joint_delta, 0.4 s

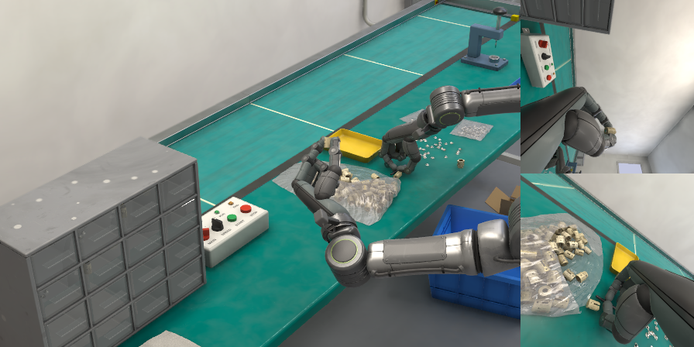R joints -12 28 98 -1 -61 54, 432 -549 -3, 0 0 -100, 71 -71 0, 0, tips 21 47 128, 22 65 129, 7 52 81, -12 48 73, -25 47 66. L joints 34 -7 44 113 -72 19, 654 -106 319, -33 -69 64, -74 62 28, 1, tips 17 -42 148, 19 -68 149, 8 -54 75, -12 -51 67, -26 -49 61. Torso joints 875. Camera 778 1273 1050, 0 -87 -50, -100 1 -3

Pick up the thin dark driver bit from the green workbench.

R496518547516457504500t500502499i500498499m500501496r500501497l500502497 L500500500500500500499t502486496i502515495m500501501r500501500l501500500
